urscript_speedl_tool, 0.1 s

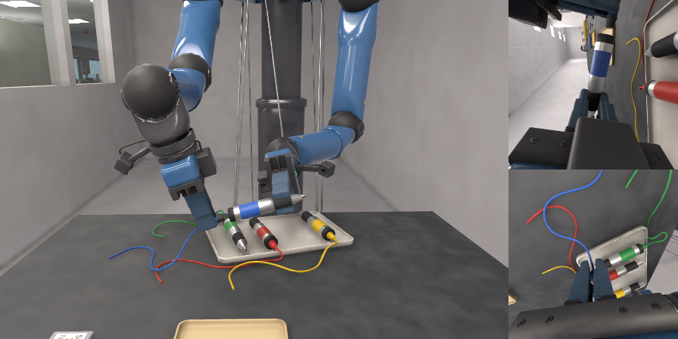R -80 227 587, 29 93 22, -11 -19 98, 10. L 46 199 598, -6 13 -99, 24 96 12, 19. Camera 1158, 0 24 97, 100 1 0

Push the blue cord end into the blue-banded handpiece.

speedl(in_tool([-0.024, -0.002, 0.002, 0.00, 0.00, 0.00]), a=5) # right
rq_move(255) # right
speedl(in_tool([0.000, 0.000, 0.000, 0.00, 0.00, 0.00]), a=5) # left
rq_move(255) # left
